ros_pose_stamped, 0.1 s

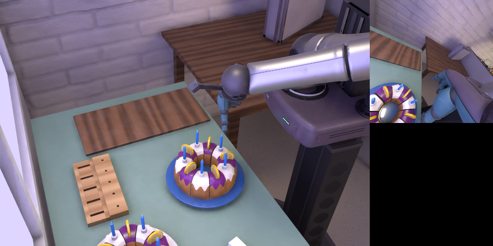R 306 -3 235, -2 -5 -100, -31 -95 5, 72, tips 15 -12 123, 15 105 124, 7 44 74, -10 40 66, -21 40 59. Base. Camera 658 795 945, -21 -73 -65, -96 29 0
pose: {position: {x: 0.3057, y: -0.0028, z: 0.2355}, orientation: {x: 0.987, y: -0.159, z: -0.006, w: 0.026}}
gripper: {position: 0.0717}
thumb: {thumb_x: 0.0150, thumb_y: -0.0122, thumb_z: 0.1230}
index: {index_x: 0.0153, index_y: 0.1054, index_z: 0.1238}
middle: {middle_x: 0.0065, middle_y: 0.0437, middle_z: 0.0744}
ring: {ring_x: -0.0095, ring_y: 0.0402, ring_z: 0.0659}
little: {little_x: -0.0214, little_y: 0.0396, little_z: 0.0591}
base: {forward: 0.0000, left: 0.0000, turn_left: 0.000}

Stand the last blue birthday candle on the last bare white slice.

finished: true
